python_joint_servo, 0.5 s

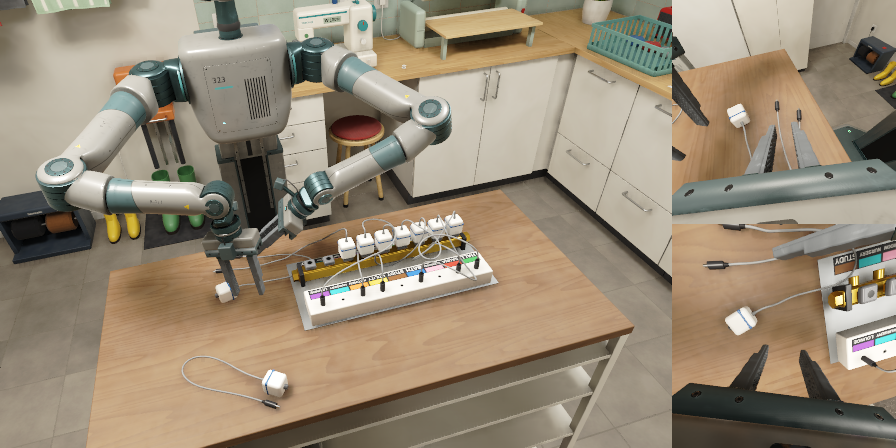R joints 82 31 -95 107 73 -76 101, 604 -95 79, 15 9 -98, 39 91 15, 57. L joints 81 34 -111 118 -88 26 -25, 439 -51 75, -15 -72 -68, -98 18 3, 28. Torso joints 770. Base. Camera 1502 -71 949, -77 18 -62, 27 96 -5
right.servo_j([1.435, 0.549, -1.660, 1.863, 1.280, -1.326, 1.769])
right.gripper.move(0.057)
left.servo_j([1.421, 0.586, -1.931, 2.066, -1.540, 0.460, -0.444])
left.gripper.move(0.028)
torso.move(0.770)
base.move(0.000, 0.000, 0.000)

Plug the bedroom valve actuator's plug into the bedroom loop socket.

right.servo_j([1.306, 0.617, -1.505, 1.682, 1.243, -1.098, 2.220])
left.servo_j([1.276, 0.481, -1.881, 1.938, -1.514, 0.349, -0.569])
